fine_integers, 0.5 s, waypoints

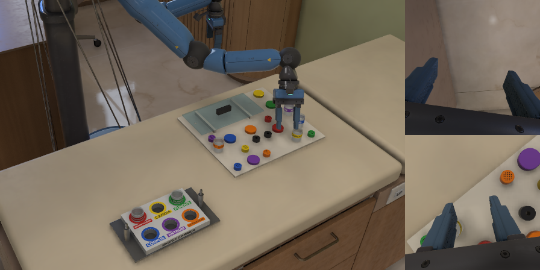R 550 -638 872, -13 -48 -87, -97 24 1, 48. L 529 67 816, 0 0 -100, 0 100 0, 94. Base. Camera -171 -1821 1925, 26 73 -63, 95 -30 4
55011,-63776,87166,16628,-21165,4378,4817,52948,6729,81564,0,-31416,-11,9400,0,0,0

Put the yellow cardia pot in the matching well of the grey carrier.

60036,-61953,86197,16767,-21124,4496,4817,52937,6720,81567,0,-31414,-2,9400,-10,19,-4
